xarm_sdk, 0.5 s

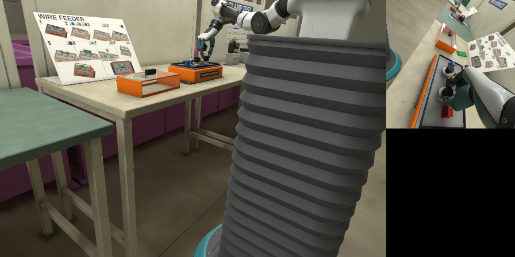R 568 -335 967, 0 0 -100, 27 96 0, 12, tips 15 28 125, 15 67 125, 7 43 74, -10 41 66, -21 39 59. Base. Camera -147 739 1089, 54 -75 -38, -80 -60 6
arm.set_servo_cartesian([567.8, -334.8, 967.0, -179.8, 0.0, 164.4])
arm.set_gripper_position(108)
arm.move_thumb(15.0, 27.7, 124.7)
arm.move_index(15.4, 66.7, 125.5)
arm.move_middle(6.6, 43.2, 74.0)
arm.move_ring(-9.9, 40.6, 65.9)
arm.move_little(-21.0, 39.4, 59.2)
base.move(0.0, 0.0, 0.0)

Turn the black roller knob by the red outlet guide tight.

arm.set_servo_cartesian([566.6, -334.8, 966.5, -179.5, -0.1, 114.5])
arm.set_gripper_position(0)
arm.move_thumb(17.0, 47.7, 117.7)
arm.move_index(17.7, 46.8, 119.0)
arm.move_middle(6.7, 43.3, 68.8)
arm.move_ring(-9.9, 40.5, 60.6)
arm.move_little(-20.1, 40.5, 54.3)
